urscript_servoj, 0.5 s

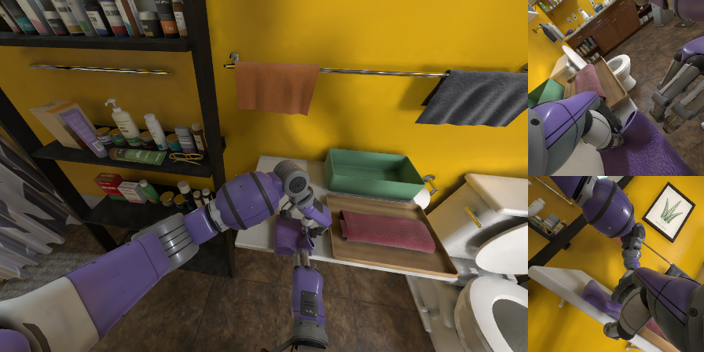R joints 45 36 -94 121 -67 -91 95, 351 -51 30, 69 0 -72, 72 1 69, 44, tips 15 17 124, 24 76 125, 6 77 125, -10 40 66. L joints 71 10 -57 86 58 -78 -34, 455 -80 34, 0 13 -99, 0 99 13, 2, tips 14 -37 125, 24 -54 126, 6 -54 125, -10 -43 56. Torso joints 410. Base. Head 9 45. Camera 174 13 533, 70 11 -70, 16 -99 0
servoj([0.7790, 0.6235, -1.6481, 2.1181, -1.1607, -1.5913, 1.6621]) # right
rq_move(138) # right
set_thumb([0.015, 0.017, 0.124]) # right
set_index([0.024, 0.076, 0.125]) # right
set_middle([0.006, 0.077, 0.125]) # right
set_ring([-0.010, 0.040, 0.066]) # right
servoj([1.2445, 0.1807, -0.9884, 1.5093, 1.0115, -1.3671, -0.5858]) # left
rq_move(251) # left
set_thumb([0.014, -0.037, 0.125]) # left
set_index([0.024, -0.054, 0.126]) # left
set_middle([0.006, -0.054, 0.125]) # left
set_ring([-0.010, -0.043, 0.056]) # left
set_torso([0.410])
set_base([0.000, 0.000, 0.0000])
set_head([0.1607, 0.7790])

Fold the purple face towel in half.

servoj([1.2596, 0.1571, -1.0121, 1.4880, 0.9814, -1.3832, -0.5676]) # left
rq_move(255) # left
set_thumb([0.016, -0.055, 0.119]) # left
set_index([0.022, -0.046, 0.123]) # left
set_middle([0.006, -0.046, 0.122]) # left
set_ring([-0.010, -0.042, 0.056]) # left
set_head([0.1631, 0.7789])
